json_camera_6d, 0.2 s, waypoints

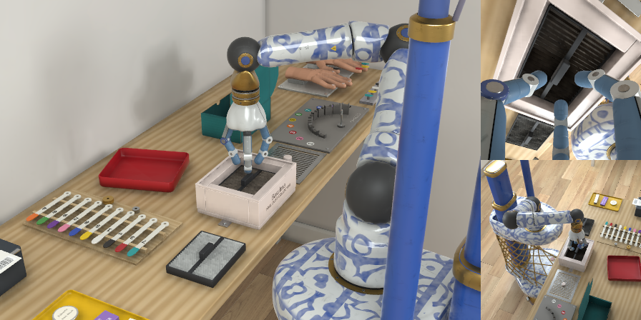R 16 3 1490, 3 88 47, 88 21 -43, 38, tips 0 -27 147, 23 14 147, -23 14 147. Base. Camera 815, -2 -88 -47
{"arm": {"position": [0.016, 0.003, 1.490], "rotation": [0.480, -0.424, 0.768, 0.877, 0.205, -0.435], "gripper": 0.038, "thumb": [0.000, -0.027, 0.147], "index": [0.023, 0.014, 0.147], "middle": [-0.023, 0.014, 0.147]}, "base": [0.000, 0.000, 0.000]}

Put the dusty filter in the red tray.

{"arm": {"position": [0.017, 0.014, 1.495], "rotation": [0.480, -0.425, 0.767, 0.877, 0.206, -0.434], "gripper": 0.038, "thumb": [0.000, -0.027, 0.147], "index": [0.023, 0.014, 0.147], "middle": [-0.023, 0.013, 0.147]}, "base": [0.000, 0.000, 0.000]}
